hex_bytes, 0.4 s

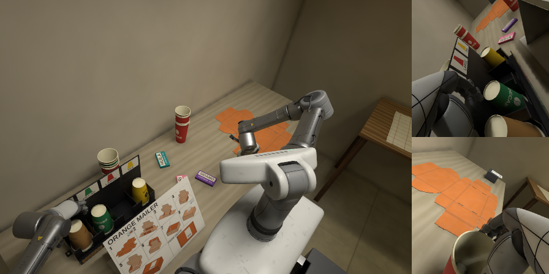R 344 991 922, -7 100 6, 68 0 73, 86, tips 11 3 134, 25 107 136, 6 103 136, -11 101 132. L -394 951 465, -16 98 12, -42 5 -91, 78, tips 11 -3 134, 26 -98 135, 7 -97 135, -11 -43 70. Base. Camera 1164, 9 69 72, 99 -12 0

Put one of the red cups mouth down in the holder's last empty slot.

8018037AC8008008005487FB8188017FE7EF7FB8007F47FF8007EE8007FF7FC7808008008003F7800800800800800800800800800800800800800800800
